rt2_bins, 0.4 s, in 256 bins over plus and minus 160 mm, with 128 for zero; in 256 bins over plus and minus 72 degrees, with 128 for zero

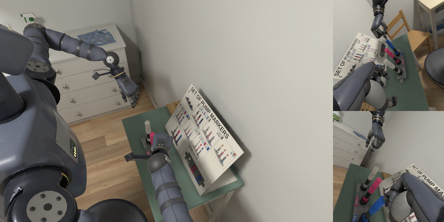R 397 47 183, 9 33 -94, 49 81 33, 0, tips 21 43 81, 18 43 123, 6 43 74, -10 40 66, -22 38 59. L 362 329 202, 0 0 -100, -34 94 0, 29, tips 15 -16 124, 15 -77 125, 7 -43 74, -10 -40 66, -21 -39 60. Camera 243 -423 929, 26 63 -73, 91 -41 -3

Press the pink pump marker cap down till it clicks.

0 130 154 138 128 128 128 255 128 128 128 128 131 130 128 128 128 128 128 128 128 128 128 128 128 128 128 128 128 178 128 128 128 128 128 128 128 128 128 128 128 128 128 128 128
